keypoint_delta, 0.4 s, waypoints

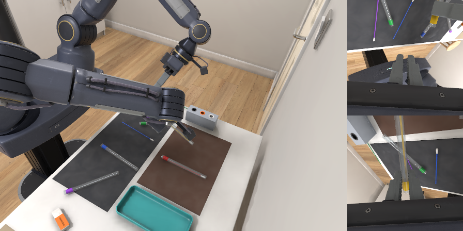R 2 540 538, -6 80 60, -62 45 -65, 11. L -25 490 633, -58 75 -31, -14 -48 -87, 6. Camera 651, 5 70 71, 100 -6 0

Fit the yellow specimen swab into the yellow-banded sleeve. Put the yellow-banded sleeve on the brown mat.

R520518501504551413521532420 L484546564584562549605548557
